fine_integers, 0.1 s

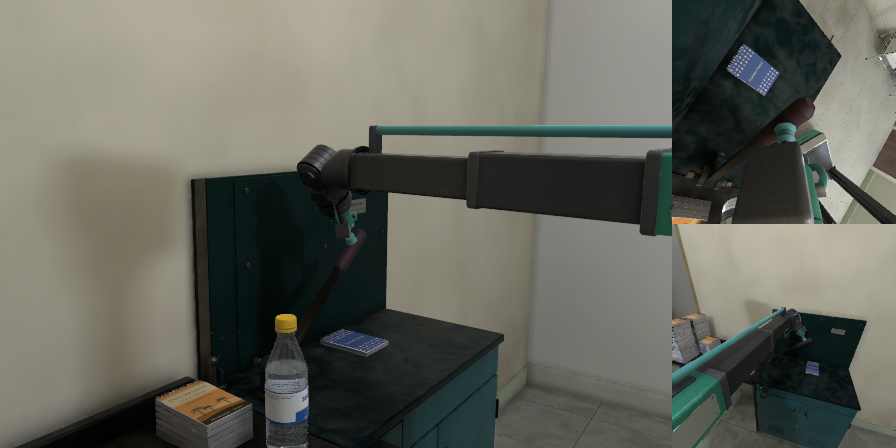R 890 357 250, 34 -45 -83, -8 -89 45, 40. Camera -193 727 475, 94 -29 -16, -29 -96 0
88993,35654,24958,26194,36,4801,4000

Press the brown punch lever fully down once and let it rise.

87177,38101,27921,24826,-32,5693,4000
